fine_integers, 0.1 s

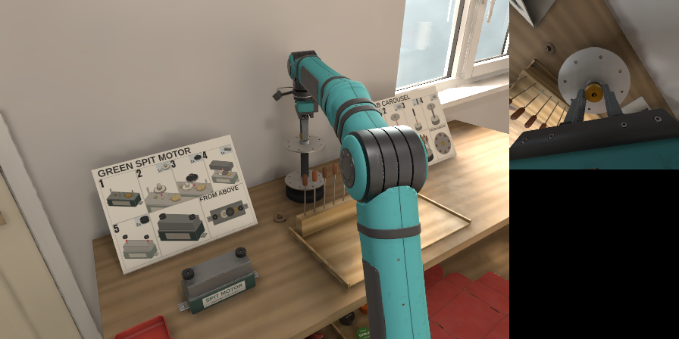R 821 -186 232, 0 0 -100, 94 -35 0, 31. Base. Camera -115 296 651, 85 -27 -46, -34 -94 -8
82103,-18550,23240,-25775,-17933,-11,3110,0,0,0

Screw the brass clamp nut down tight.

82155,-18541,23195,-29884,-9611,-7,0,-3,9,-1
